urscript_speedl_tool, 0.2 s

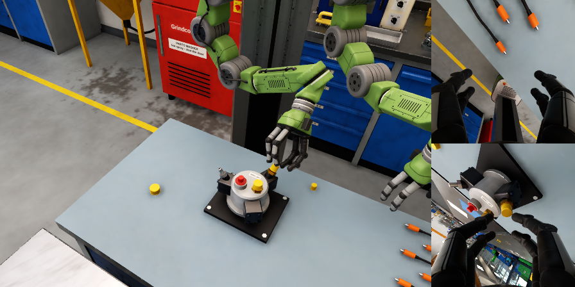R 184 637 602, -37 69 -63, 85 52 7, 30, tips 18 -23 147, 18 23 147, -18 23 147, -18 -22 147. L 532 698 536, -1 100 1, -94 -1 -35, 108, tips 18 62 147, 18 -62 147, -18 -62 147, -18 62 147. Base. Camera 1684, 0 69 73, 100 -1 0

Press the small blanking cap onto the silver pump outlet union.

speedl(in_tool([-0.089, -0.158, -0.063, 0.00, 0.06, 0.14]), a=5) # right
rq_move(193) # right
set_thumb([0.000, 0.000, 0.000]) # right
set_index([0.000, 0.000, 0.000]) # right
set_middle([0.000, 0.000, 0.000]) # right
set_ring([0.000, 0.000, 0.000]) # right
speedl(in_tool([-0.135, 0.132, 0.015, -0.09, -0.21, -0.36]), a=5) # left
rq_move(66) # left
set_thumb([0.000, -0.016, 0.000]) # left
set_index([0.000, 0.041, 0.000]) # left
set_middle([0.000, 0.041, 0.000]) # left
set_ring([0.000, -0.041, 0.000]) # left
set_base([0.000, 0.000, 0.00])
